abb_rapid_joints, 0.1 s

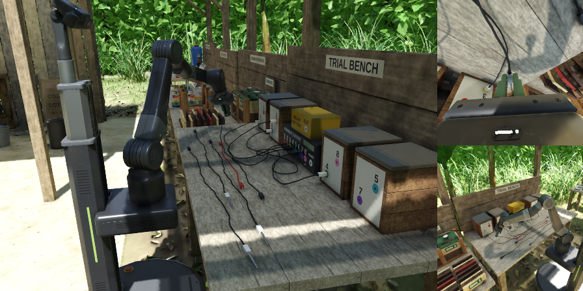R joints -57 38 67 -6 50 14, 486 503 114, 29 30 -91, -72 70 0, 12. Torso joints 325. Base. Camera 153 -1291 512, 15 94 -30, 99 -16 -3
MoveAbsJ [-56.8,37.9,67.4,-5.8,50.3,13.9], vmax, fine, tool0;
g_MoveTo 11.8;
Set_torso [325.1];
Set_base [0.0,0.0,0.0];

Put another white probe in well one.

MoveAbsJ [-56.9,38.6,65.8,-13.1,53.8,32.2], vmax, fine, tool0;
g_MoveTo 0.0;
